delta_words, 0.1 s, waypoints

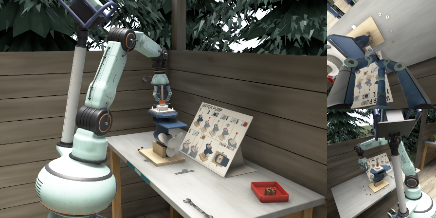R -14 317 1805, 4 100 -6, 57 3 82, 15, tips 0 -22 146, -1 0 142, -20 12 146. Base. Camera 1313, 0 20 98, 100 0 0

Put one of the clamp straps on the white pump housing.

R left 12 up 28 near 98 tipaway 0 close 15t500508497i498499499m509490495 B500500500
